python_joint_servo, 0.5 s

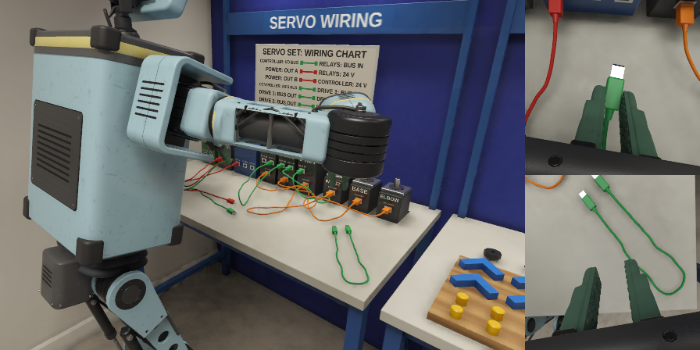R joints 82 86 -72 125 77 -72 33, 397 -401 221, 31 5 -95, 14 -99 -1, 25. L joints 92 43 -99 96 56 -55 55, 571 215 121, 48 -10 -87, -19 -98 1, 15. Torso joints 498. Base. Camera -427 -811 566, 72 60 -34, 64 -77 2
right.servo_j([1.422, 1.493, -1.265, 2.179, 1.349, -1.265, 0.573])
right.gripper.move(0.025)
left.servo_j([1.601, 0.759, -1.727, 1.683, 0.981, -0.965, 0.951])
left.gripper.move(0.015)
torso.move(0.498)
base.move(0.000, 0.000, 0.000)

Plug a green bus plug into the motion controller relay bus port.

right.servo_j([1.424, 1.495, -1.264, 2.181, 1.351, -1.265, 0.573])
left.servo_j([1.521, 0.564, -1.718, 1.264, 0.991, -0.889, 0.962])
left.gripper.move(0.000)
